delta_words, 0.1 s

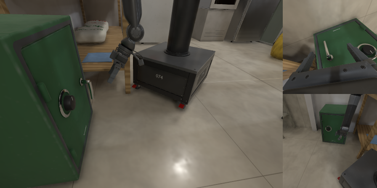R -136 294 565, -50 84 -20, 16 -14 -98, 110. Camera 605, 2 57 82, 100 -3 0

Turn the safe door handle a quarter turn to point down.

done
